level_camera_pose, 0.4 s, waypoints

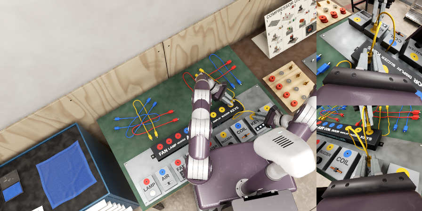R 374 1482 547, -71 57 42, 50 -1 87, 15. L 248 1481 635, 72 56 -41, -50 0 -87, 15. Base. Camera 1554, -11 91 39, 99 12 0
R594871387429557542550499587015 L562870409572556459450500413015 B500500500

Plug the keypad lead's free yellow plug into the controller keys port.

R593872387429557541550499587000 L562871409572556458450499413000
